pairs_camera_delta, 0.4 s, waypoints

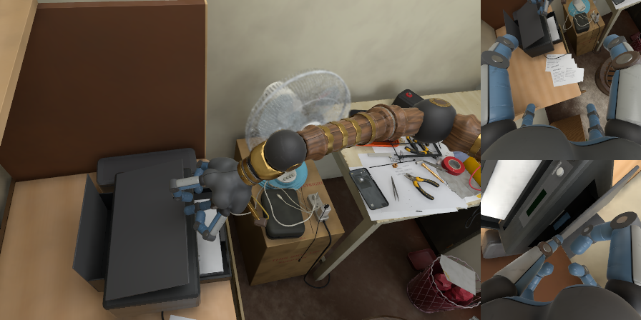R -123 115 745, -75 47 46, -64 -36 -68, 22, tips 0 -7 182, 34 0 132, 0 35 132, -34 0 132. L 36 387 251, -13 -10 99, 85 -52 6, 195, tips 0 110 179, 110 0 179, 0 -110 179, -110 0 179. Camera 1663, 9 -59 -80

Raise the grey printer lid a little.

R: position x=-8 y=+1 z=+0 rotation rx=-0.1 ry=-0.9 rz=+0.5 grip=-15 thumb thumb_x=+0 thumb_y=+16 thumb_z=-9 index index_x=+0 index_y=+0 index_z=+0 middle middle_x=+0 middle_y=+0 middle_z=+0 ring ring_x=+0 ring_y=+0 ring_z=+0 | L: position x=-2 y=+1 z=+0
